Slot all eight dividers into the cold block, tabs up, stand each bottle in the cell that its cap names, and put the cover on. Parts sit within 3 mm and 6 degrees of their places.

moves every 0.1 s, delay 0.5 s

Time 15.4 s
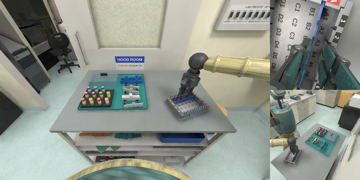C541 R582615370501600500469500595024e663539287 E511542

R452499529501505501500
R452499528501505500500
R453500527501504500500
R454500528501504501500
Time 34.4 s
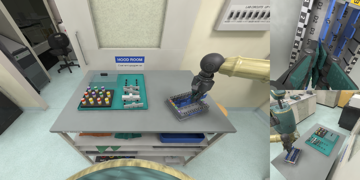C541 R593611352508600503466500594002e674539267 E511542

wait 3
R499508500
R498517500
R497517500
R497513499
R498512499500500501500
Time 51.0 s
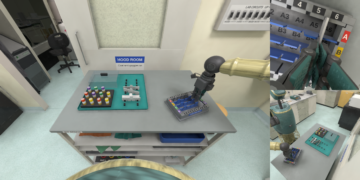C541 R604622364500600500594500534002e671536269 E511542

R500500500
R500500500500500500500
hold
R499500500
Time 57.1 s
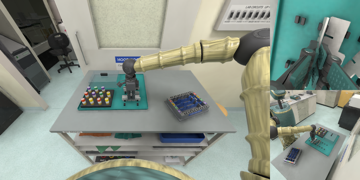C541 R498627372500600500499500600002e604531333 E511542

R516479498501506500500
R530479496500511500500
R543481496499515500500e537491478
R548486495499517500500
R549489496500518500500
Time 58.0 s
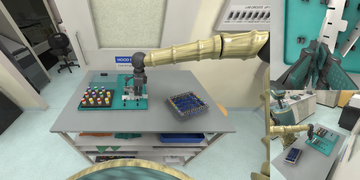C541 R515616370500600500520500598002e620525322 E511542

R549491495500518499500
R549492495499518499500
R549492495499518499500e531504467
R550492495500518499500
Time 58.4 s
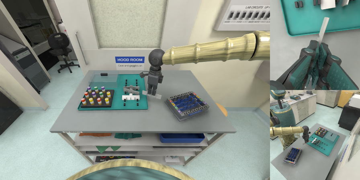C541 R537612368499600500546500589002e636522308 E511542

R550493496500518500500
R550494495500518500500
R548495495500517499500
R546499496500516499500
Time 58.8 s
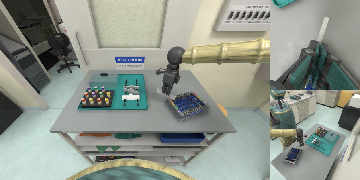C541 R559609365500600500568500573002e651522293 E511542

R542502497500515499500
R533508497500512499500
R524511497500509499500
R513510499500505499500
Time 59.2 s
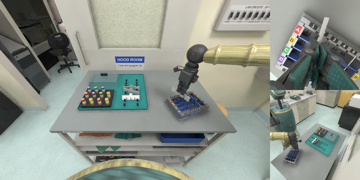C541 R581606363499600500585500552002e662525278 E511542

R505508500
R500505500
R499501500500500500500
hold
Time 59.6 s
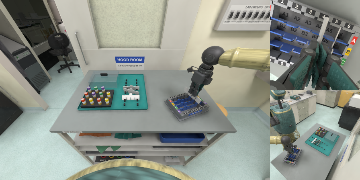C541 R596609362500600500594500535002e669529269 E511542

hold
hold
hold
hold
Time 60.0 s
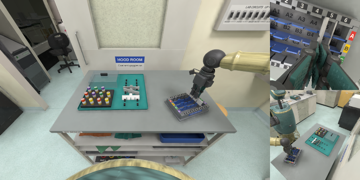C541 R598612362500600500594500533002e669529268 E511542

R498500500
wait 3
R500506500e502506501
R500513500
R500518500
R499518500
R499518500
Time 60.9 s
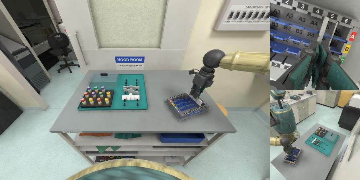C541 R597612362500600500594500534002e669529269 E511542

R500518500
R500515500
R499511500
hold
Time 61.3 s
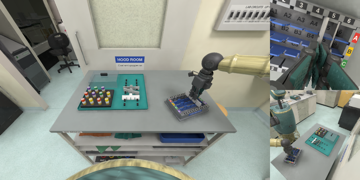C541 R597618362500600500594500533002e670532270 E511542

R500501499
hold
R500500500
hold
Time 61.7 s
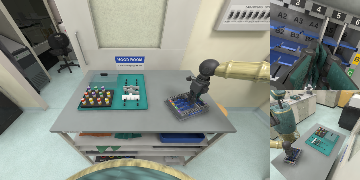C541 R597625362500600500594500533002e670534272 E511542

hold
R499500500500500500518
hold
hold
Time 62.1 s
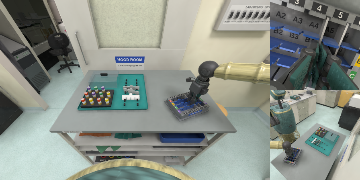C541 R597626362500600500594500533002e670535272 E511542

hold
R500495500
R500487500
R493478502500498500500
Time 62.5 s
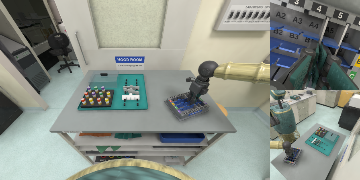C541 R597626362500600500594500533009e670535272 E511542

R482472506500494500500
R468476512500489500500
R456485517500485500500
R451493520500483500500e472491540
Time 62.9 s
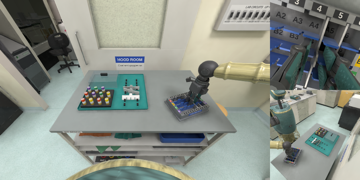C541 R597624362500600500594500533024e670534271 E511542

R449496521500482500500e470494542
R449498520500482500500e468495541
R448499519500482500500e467497539
R448499519500482500500
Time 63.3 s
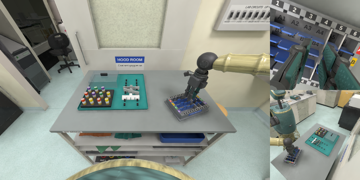C541 R588614366500600500590500545024e663527280 E511542

R449499520501482501500
R449500520501482501500
R449500520500482500500
R448499520500481500500
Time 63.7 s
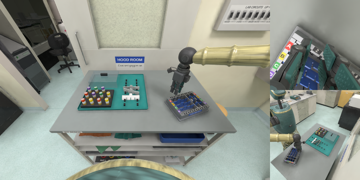C541 R565613375501600500574500567024e648525298 E511542

R449500520500482501500
R449500520501482501500
R450502520501482500500
R450502520501482500500
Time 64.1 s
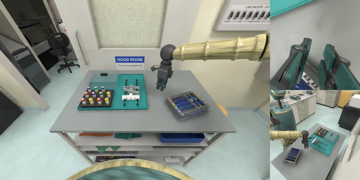C541 R543612383501600500553500585024e631525314 E511542

R453504518500484501500
R460506516501486501500
R469509513501489500500
R478509509501492500500
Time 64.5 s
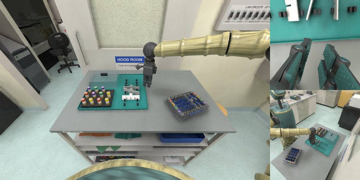C541 R520612392500600500527500596024e613527327 E511542

R488509505
R496507502501498501500
hold
R500500500500500500500
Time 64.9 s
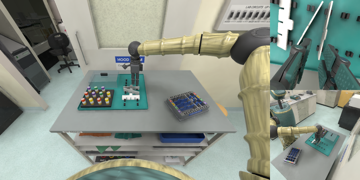C541 R501614400500600500504500600024e597532336 E511542

hold
hold
R501506500
R500513500
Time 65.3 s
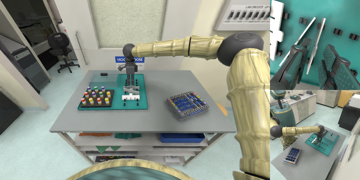C541 R496618402500600500498500600024e594535337 E511542

R500518500
R500519500
R500515500
R500509500
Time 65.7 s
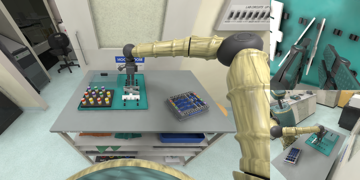C541 R496618402500600500498500600024e594535338 E511542

hold
hold
hold
hold
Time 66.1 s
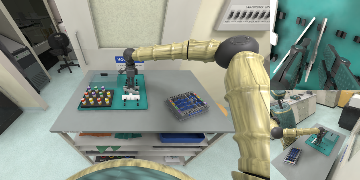C541 R497626402500600500498500600024e594539339 E511542

R499500500500500500476
hold
hold
hold
